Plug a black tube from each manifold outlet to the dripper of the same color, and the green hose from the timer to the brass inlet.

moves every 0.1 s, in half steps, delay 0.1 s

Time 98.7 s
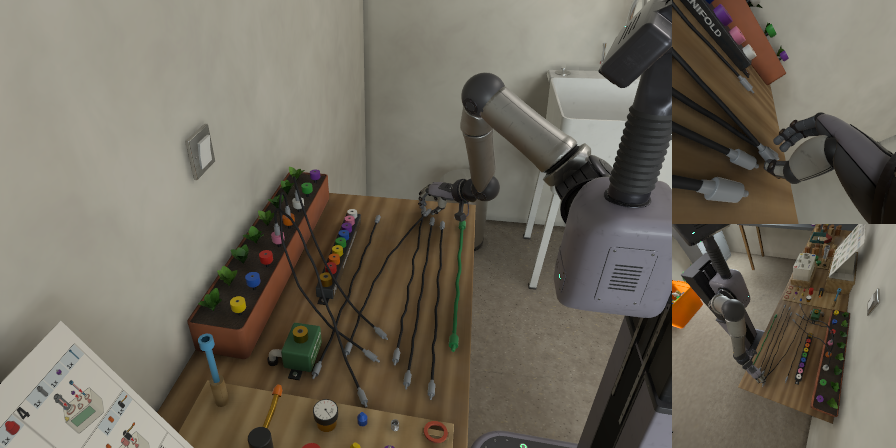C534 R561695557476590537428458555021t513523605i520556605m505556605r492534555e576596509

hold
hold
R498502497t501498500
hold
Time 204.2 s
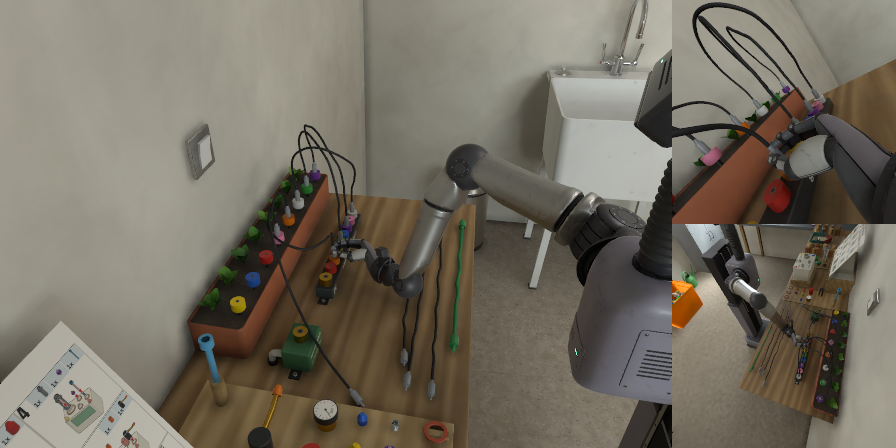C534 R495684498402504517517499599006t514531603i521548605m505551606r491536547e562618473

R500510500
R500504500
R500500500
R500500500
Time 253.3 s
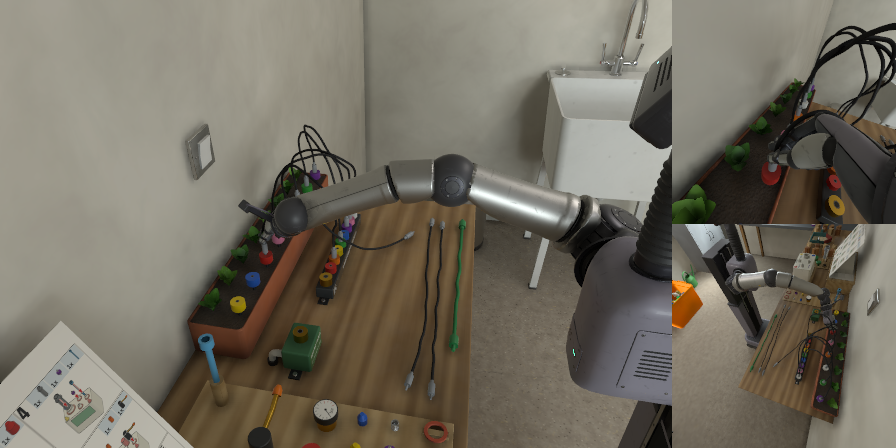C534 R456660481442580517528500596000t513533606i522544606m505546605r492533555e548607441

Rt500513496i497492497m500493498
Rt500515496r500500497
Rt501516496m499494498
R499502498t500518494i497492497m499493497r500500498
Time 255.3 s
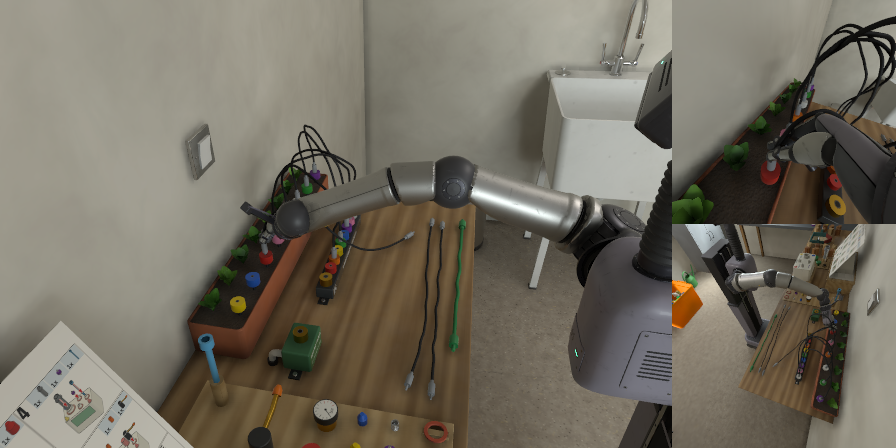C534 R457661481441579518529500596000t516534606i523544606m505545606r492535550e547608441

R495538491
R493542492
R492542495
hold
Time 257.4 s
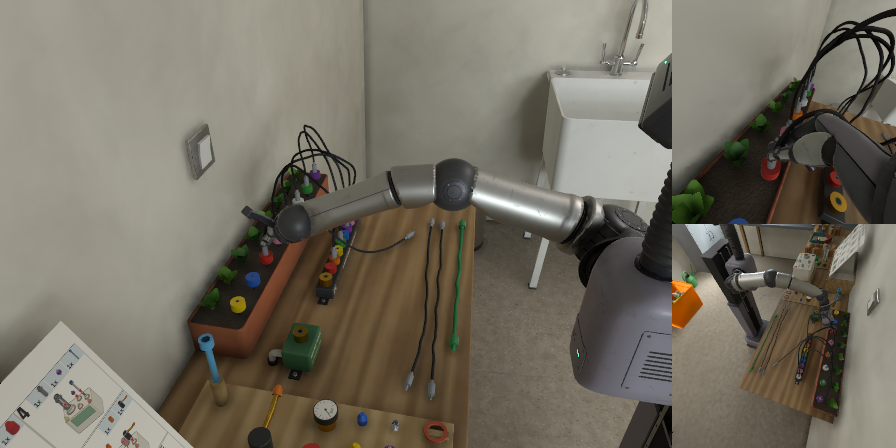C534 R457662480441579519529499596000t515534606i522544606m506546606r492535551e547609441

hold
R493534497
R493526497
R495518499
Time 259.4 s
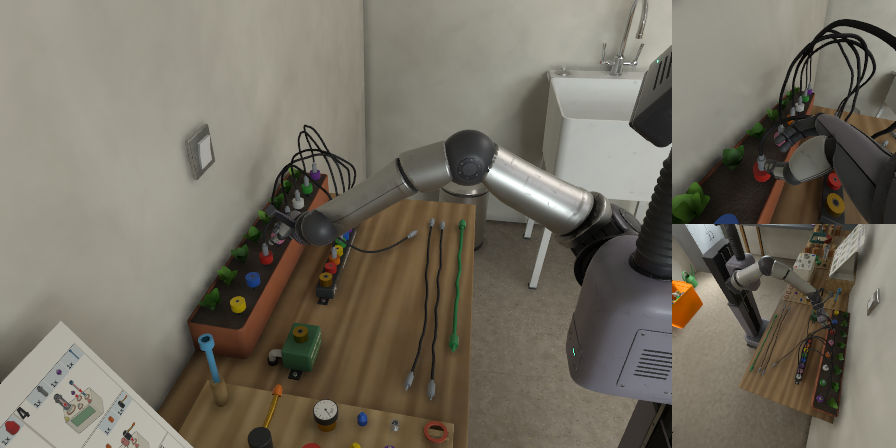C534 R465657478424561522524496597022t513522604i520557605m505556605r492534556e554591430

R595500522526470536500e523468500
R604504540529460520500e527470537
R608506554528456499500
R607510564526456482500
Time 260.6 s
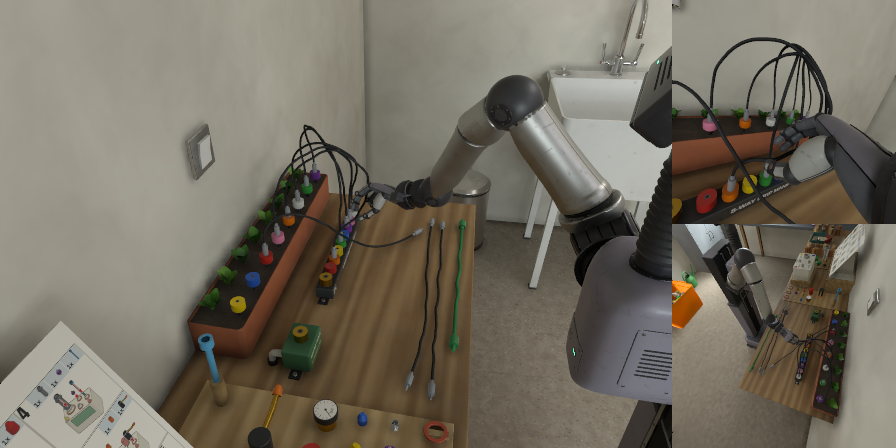C534 R514661507437577495457470585022t513522604i520557605m505556605r492534556e577577454

R593526577515478444500i500499501
R591534576515480444500
R589550573515484444500e534520552
R586566572513486445500e514530550
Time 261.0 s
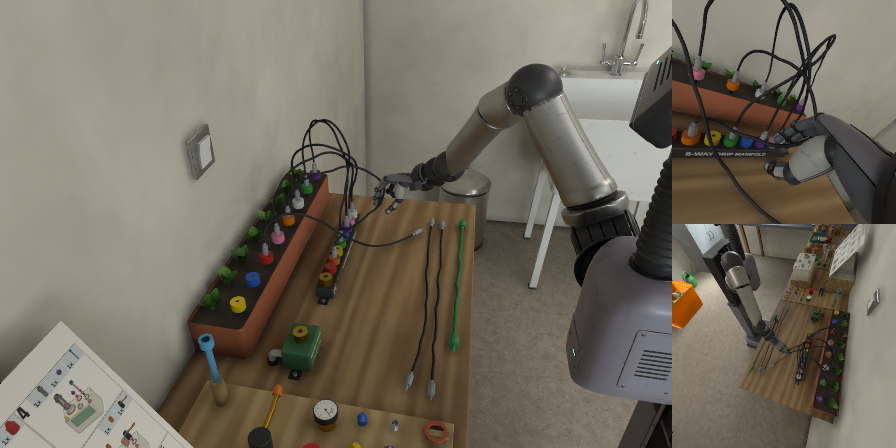C534 R529667519464593495438480576023t513522604i521560606m506555605r492534556e586577463

R580574566511490449500i499494498
R574576560510494454500m499502500
R570566554509498464500i498490498m498502500
R563554546505502474500i497489498m497502500
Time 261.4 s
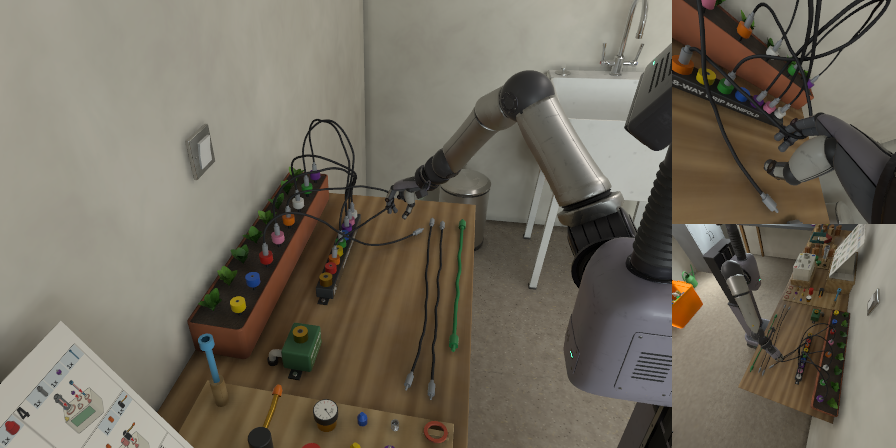C534 R538679527493600500428495569024t513522604i522563606m508555605r492534556e583584469

R554536540502506485500i497487498m496502500
R548522534500510493500i496486498m495501500
R509496506498502504500t500498501i496488499m493503500 B500500500
R510500505498500504500i496487499
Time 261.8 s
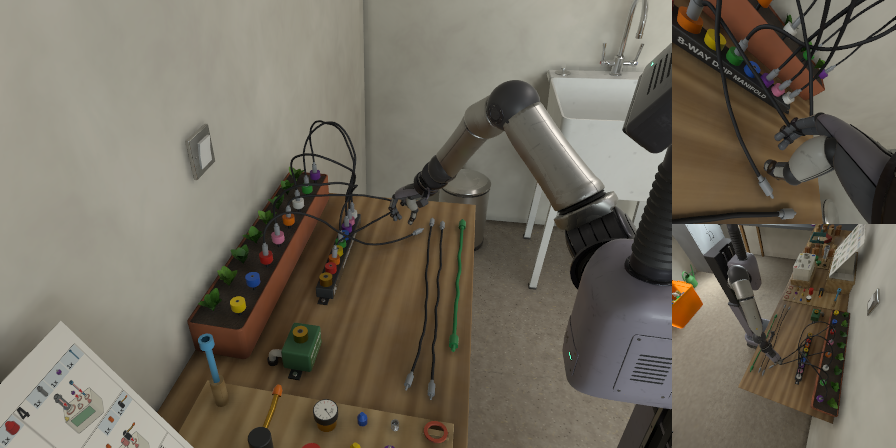C534 R540684529502600503424499566025t513522604i522562605m509557605r492534556e581586469

Rt500499500i497486498
Ri498485498m493504500
Ri499484498m493505500
Ri499484497
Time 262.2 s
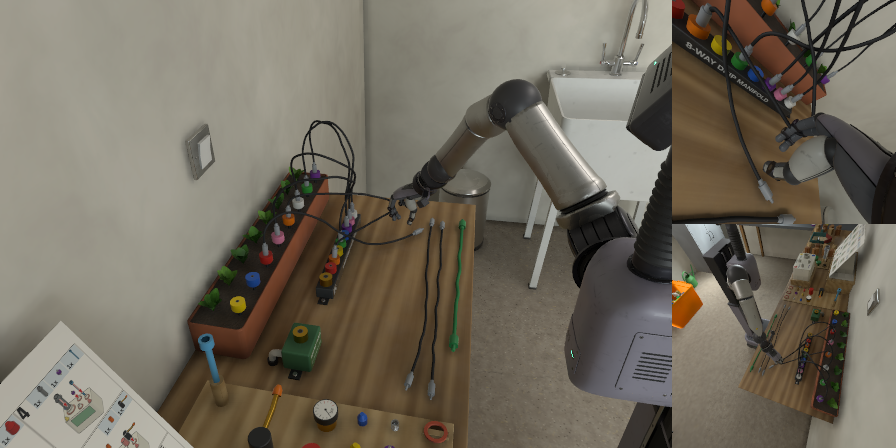C534 R539683528501600503422499563026t513521604i519562606m506556605r492534556e581585469

R520504514m494506500
R519504512i500484497
R516504511m494507500
R517504509m494508500
R514504508498508501500
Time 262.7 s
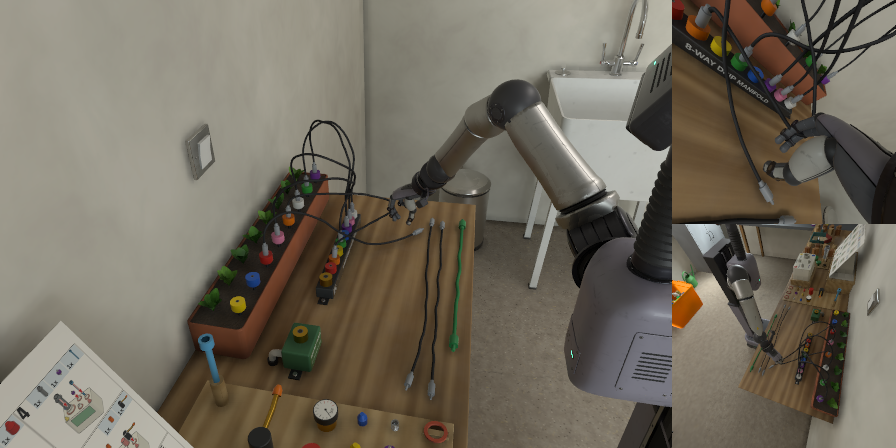C534 R539683528501600503423499563024t513521604i519559605m505556605r492534556e580585469

Rm495509500
R513504506i500486497
R513504506m495510500
R512504504t500499500m495511500
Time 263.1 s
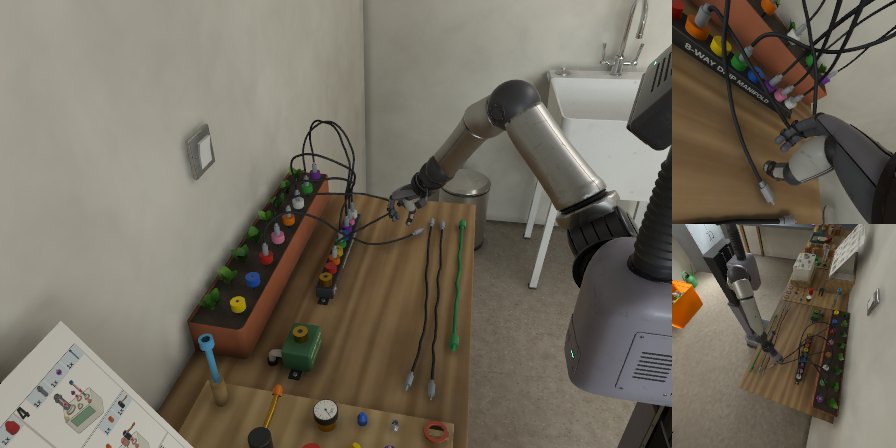C534 R538683528502600504423499564024t513521604i519558605m505556604r492534556e580585468

R505502501495506503500t500490500i501496499m494521499
R496500498494508506500t500482500i502507501m492531497
R489498493490508511500t500477500i503517502m490540494
R487496489485510518500i503515501m490536492
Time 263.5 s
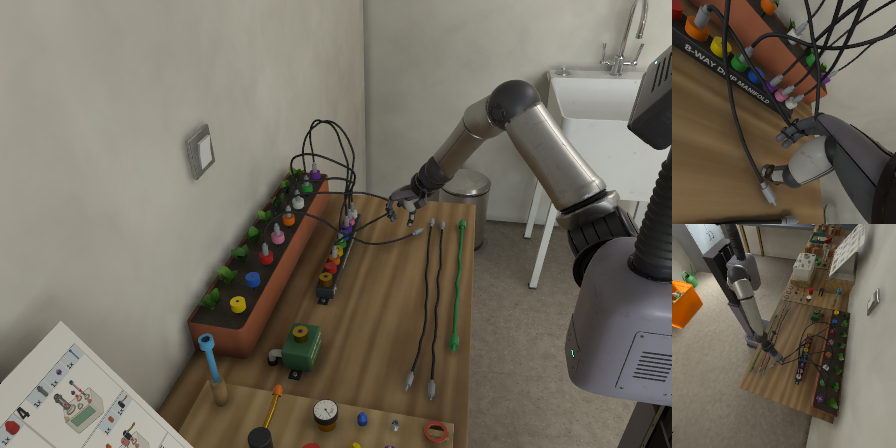C534 R538683527501600502424499565051t513508605i519571605m505572605r492534556e580585468

R485492486480512524500i503507501m490528491
R483488484475512529500i503498502
R483484484471514534500i504492503m491512494
R485480486467514539500i504486504m492507495
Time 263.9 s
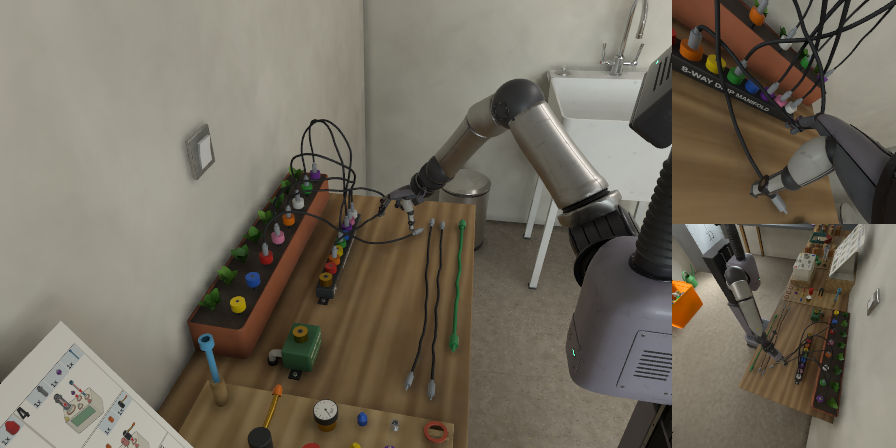C534 R535682525488599492428497569080t513495604i519594602m503596602r492534556e583586471

R487478487464516541500i503485504m494504497
R487476487463516543500i503486503m495503498
R489474486461516544500i502488502m496502499
R492472486462516546500i501490501m497501499
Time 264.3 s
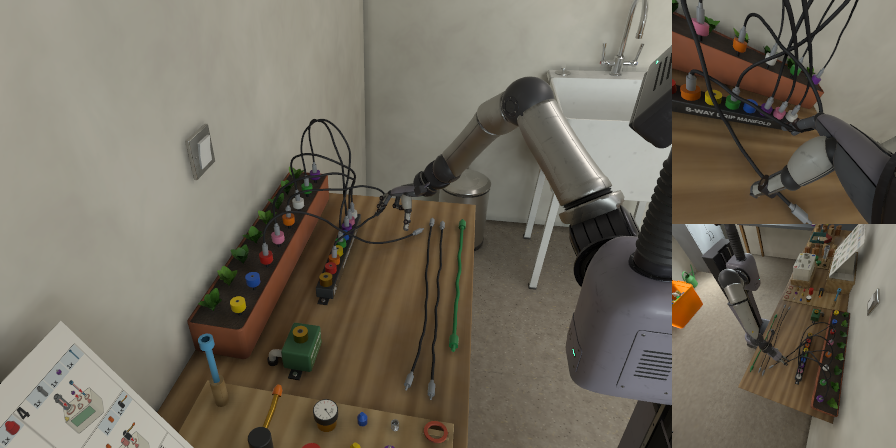C534 R531679523466591476434496575080t513495604i522583606m501593603r492534556e590587475

R493472488462516546500i500494499m498500500
R497472490464516545500i500497498m499499500
R498472492465516542500i500500497m500499500
R501474495467514539500i499504497m501498500e530516519
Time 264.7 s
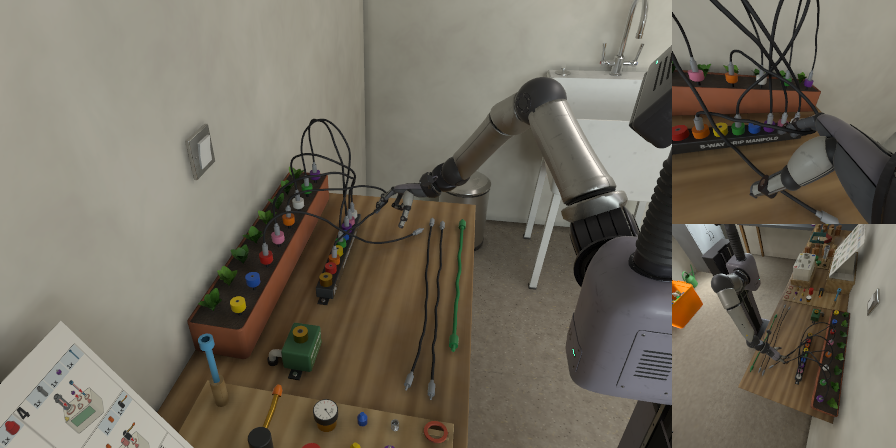C534 R529675521443573463442496581075t513495604i522576606m501590604r492534556e598589480

R504474495470512535500i499505499m502497501e511512510
R508478498474512530500i499504500m502497501e496508505
R512480500480510524500i499503501e497504502
R518486503487508517500m501499500e502504503
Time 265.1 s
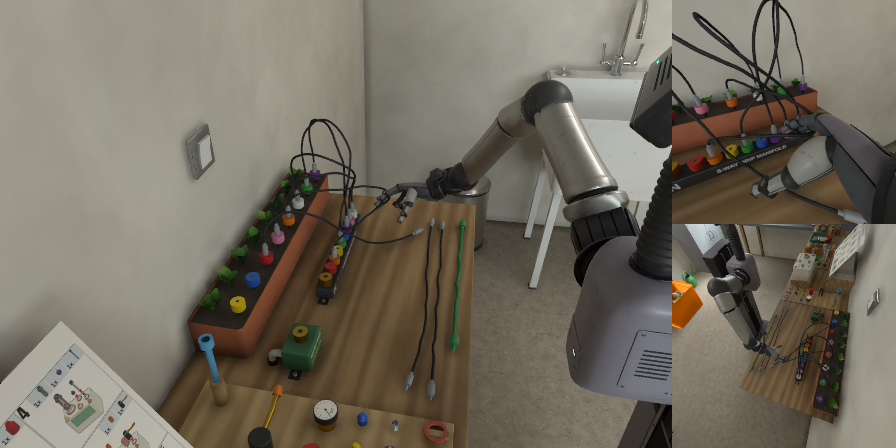C534 R530671520428555456448500585076t513495604i521582604m505584605r492534556e599591481

R519490505491504512500
hold
Rm499503499
R507494503499504503500
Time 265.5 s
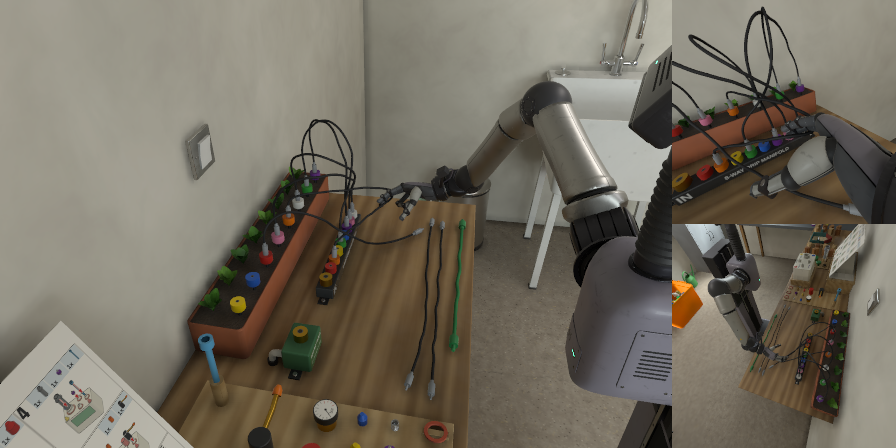C534 R531670520425548455449501586075t513495604i520583605m506581606r492534556e600592482

Rm498504499
hold
Rm498505499
hold
Rm498505498
R508494505m497505498
R514492508499504505500
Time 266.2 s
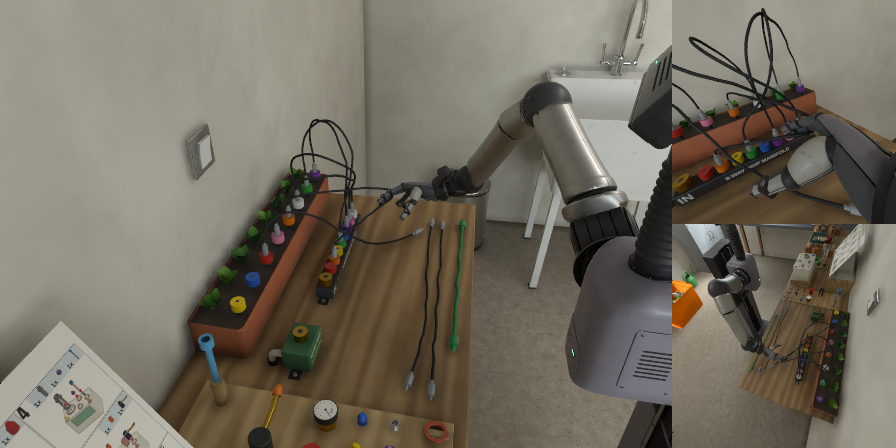C534 R531670520425548455449501586075t513495604i520583605m506583605r492534556e600592482

R522488513496504509500e498500501
R532484518492504514500e496502500
R541480525490504515500
R547480528490506518500
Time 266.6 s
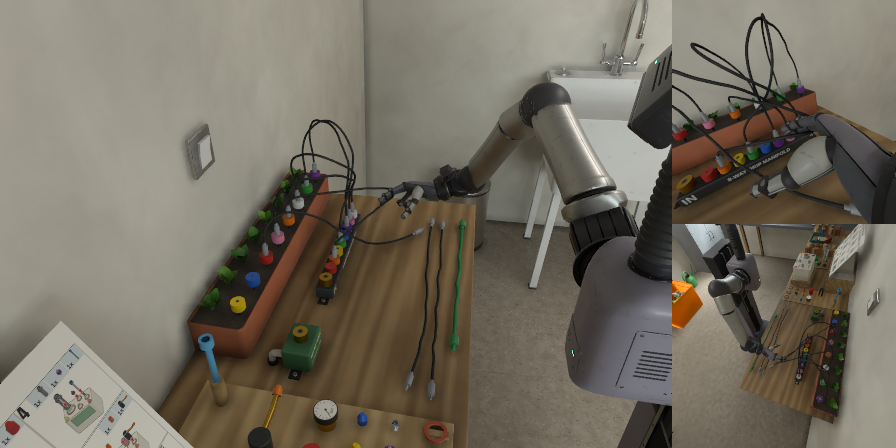C534 R532668520423543452448501585075t513495604i520583605m505583606r492534556e599593482

R555478532491508520500m498506498
R559478537491510520500e515510510
R561478540491512520500m498507496e504508507
R562480542491514517500m498508495
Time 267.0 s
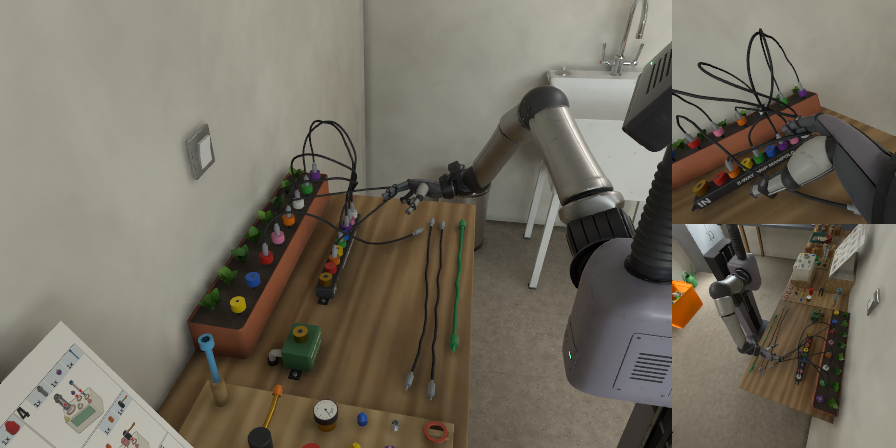C534 R535665521421532447445501583075t513495604i520583605m505581608r492534556e601595484

R513498506499500503500i500501500e498502501 B500500500
Rm499509494e501498497
hold
Rm500506495
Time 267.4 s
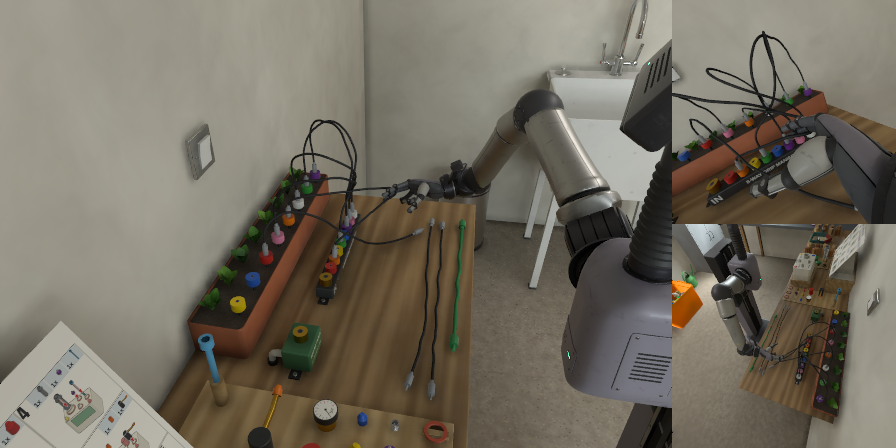C534 R535666519424530442440502580077t513495604i520584605m504586606r492534556e600596484

hold
R516494516m500504495
R518494515m500503496
R515494514
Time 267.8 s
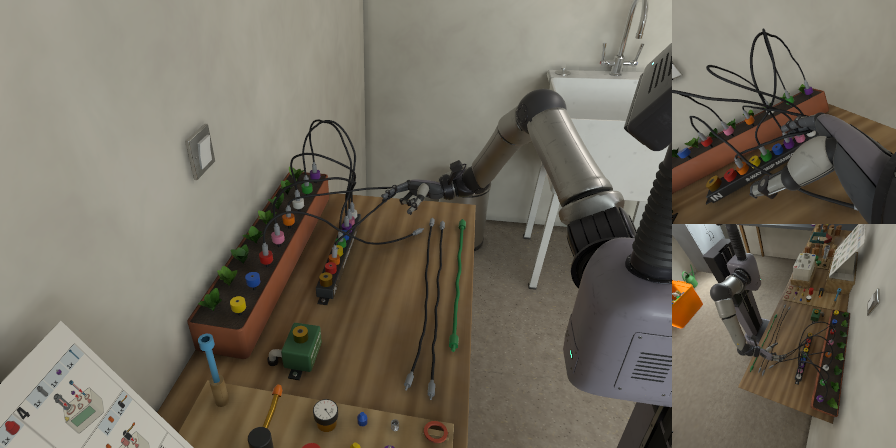C534 R535666519424530443441502580078t513495604i520584605m505587604r492534556e600596484

R514494512t500499500m500502497
R513494511
R513494511
R511494510m500501498
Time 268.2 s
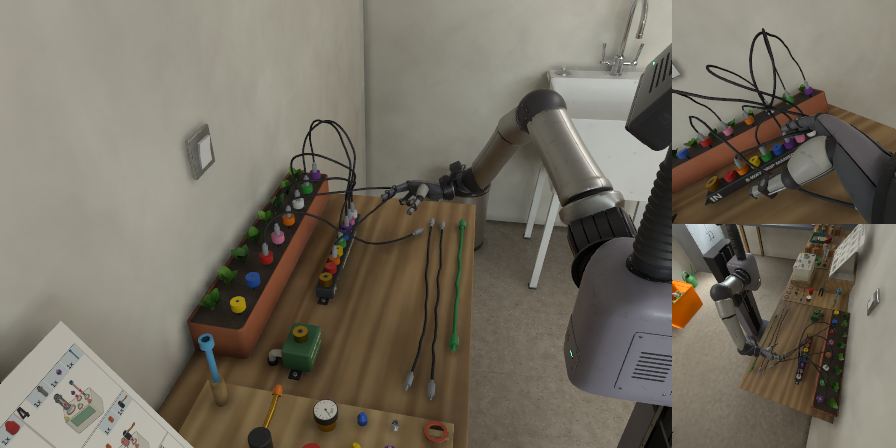C534 R534666519423530443441502581078t513494604i520584605m505586604r492534556e600596484

R511494510
R508494509
R507494508m500501498
R504492507
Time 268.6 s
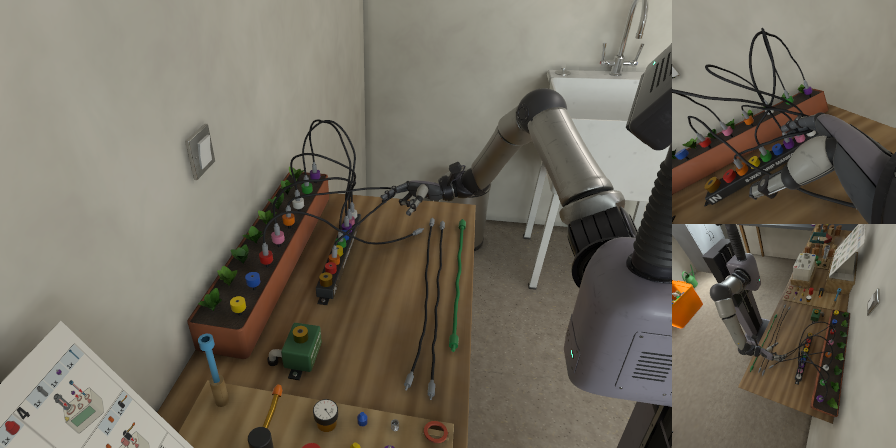C534 R534666519423530444442502581078t513494604i520584605m505585604r492534556e600596484

R498490504499508503500m500501499
R491482501497506507500m500500499
R488474500495506510500
R487464501493506516500
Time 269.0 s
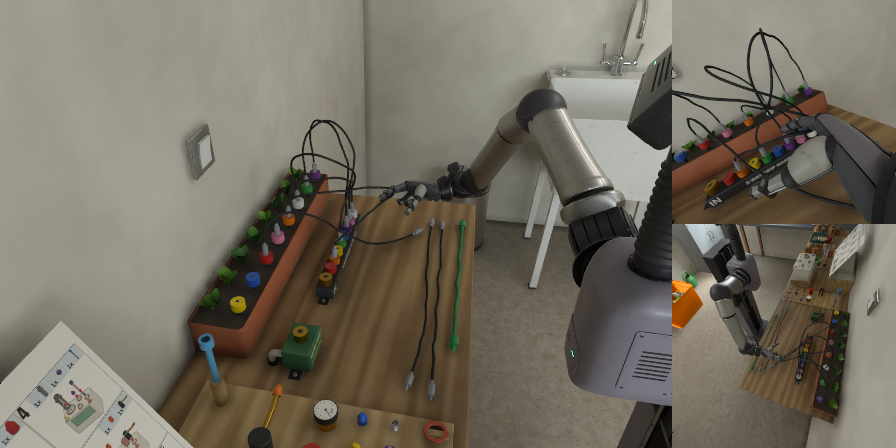C534 R532665519422529445443502582078t513494604i520584605m505584604r492534556e600595484

R487454501491506520500
R485446502488506523500m500501500
R485438502486506527500
R486434504485504530500e503494498
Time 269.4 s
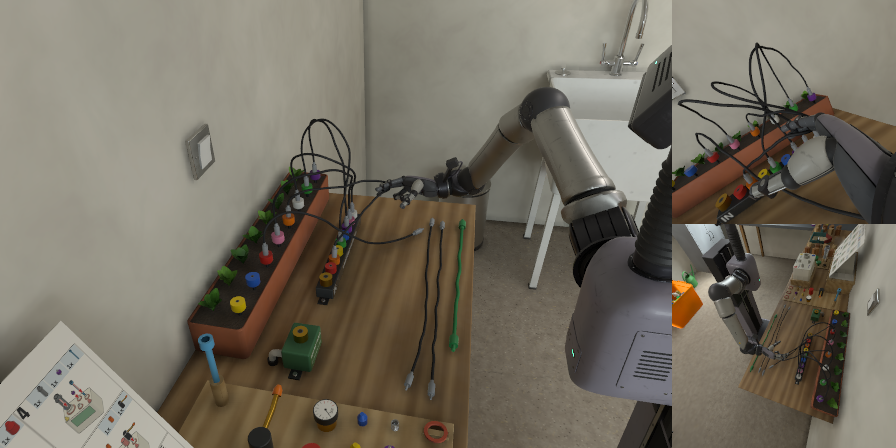C534 R529659519419518445444502583077t513494604i520584605m504583605r492534556e601595484

R484428505484504531500e498492497
R484426505482506532500m503503499
R483422506483506534500m505504499
R485420507484506535500m507504499
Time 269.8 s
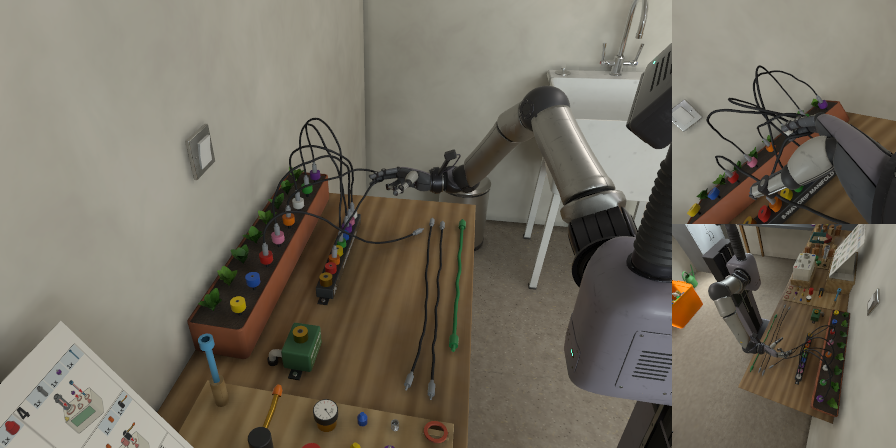C534 R525649518417500444444502583077t513494604i520584605m501583606r492534556e601594484

R484428500485504533500m503501500e495496496
R474436495485504530500m499499500e487494494
R474444495485504525500
R479450496486502523500
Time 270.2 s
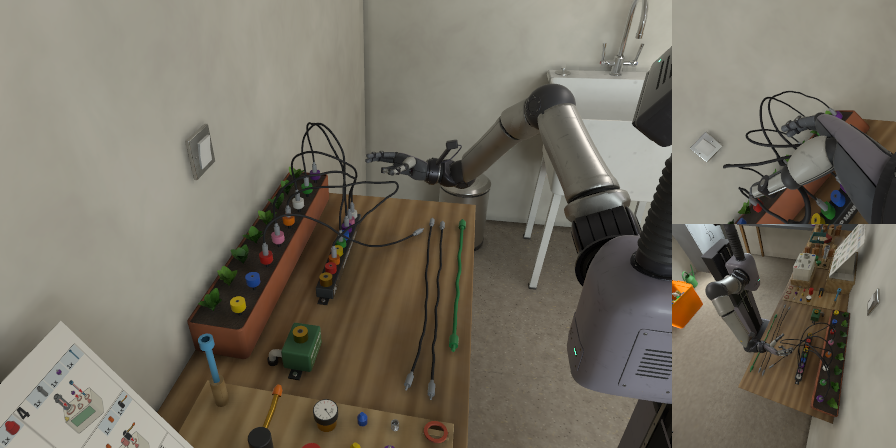C534 R523636520417480448447499585078t513494604i520584605m506585605r492534556e601593483

R487454498487502522500
R494458501491500517500
R502462503494500513500e501492495
R507470503e498488492
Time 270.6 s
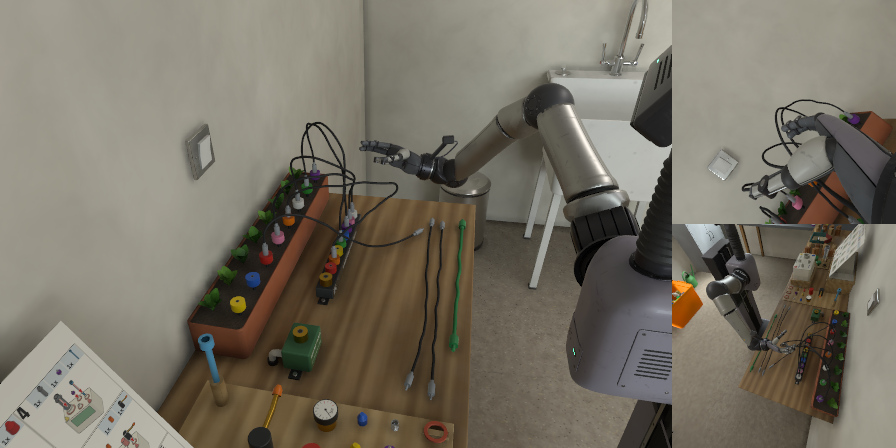C534 R521629520420467450447499585078t513494604i520584605m505585605r492534556e602593483

R505480501e496490493
hold
hold
hold
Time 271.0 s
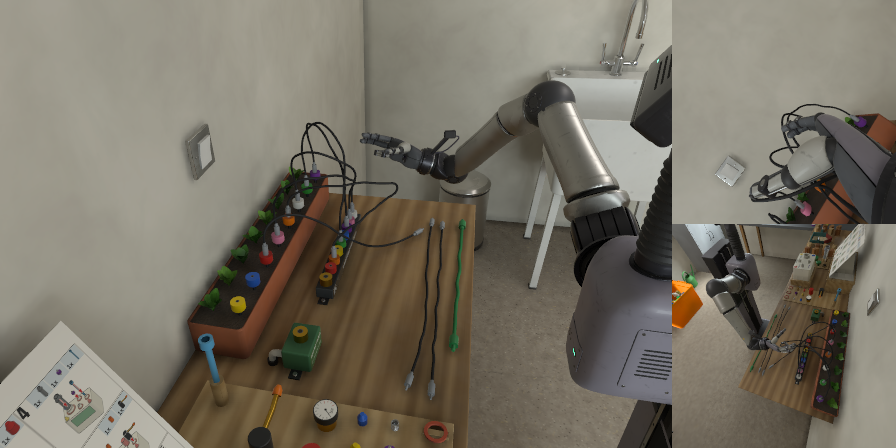C534 R521626521421464450447499585078t513494604i520584605m505585605r492534556e601591482

hold
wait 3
R498500497
hold
hold
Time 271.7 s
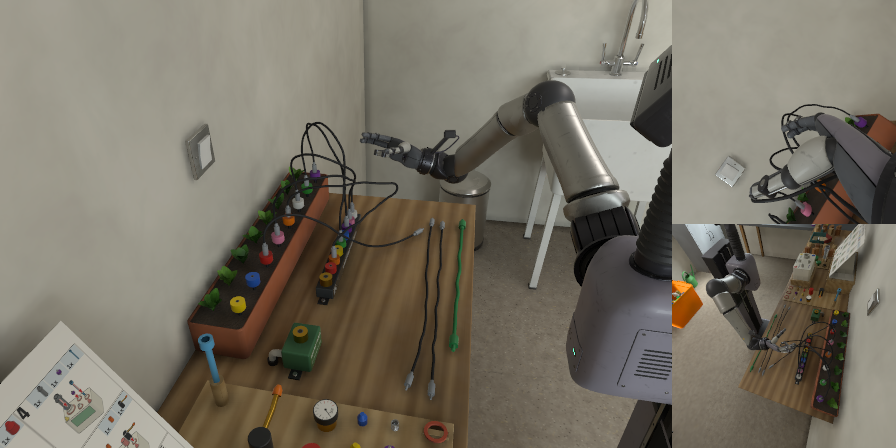C534 R521626520421464450447499585078t513494604i520584605m505585605r492534556e601591482

R499498498
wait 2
R509502504507500491500t500508500i500491500m500491500
R518506510515500482500t500513500i500486500m500487500
R527512519525500468500i500487500m500487500
